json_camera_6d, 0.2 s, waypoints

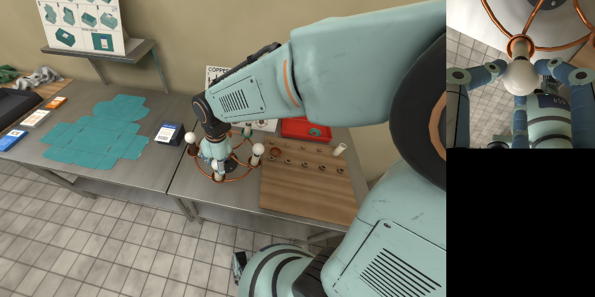R -19 53 563, 1 59 81, 97 20 -15, 38, tips 0 -27 147, 23 14 146, -23 13 146. Base. Head -4 54. Camera 1547, 0 -59 -81
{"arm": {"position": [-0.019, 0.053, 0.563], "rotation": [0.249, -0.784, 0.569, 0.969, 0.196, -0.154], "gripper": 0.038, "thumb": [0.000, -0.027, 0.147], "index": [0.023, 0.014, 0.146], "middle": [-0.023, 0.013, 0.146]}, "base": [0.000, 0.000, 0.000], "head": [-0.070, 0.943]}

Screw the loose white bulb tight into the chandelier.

{"arm": {"position": [-0.019, 0.052, 0.562], "rotation": [0.581, -0.658, 0.478, 0.814, 0.465, -0.348], "gripper": 0.023, "thumb": [0.000, -0.019, 0.143], "index": [0.013, 0.008, 0.142], "middle": [-0.014, 0.007, 0.142]}, "base": [0.000, 0.000, 0.000], "head": [-0.069, 0.943]}
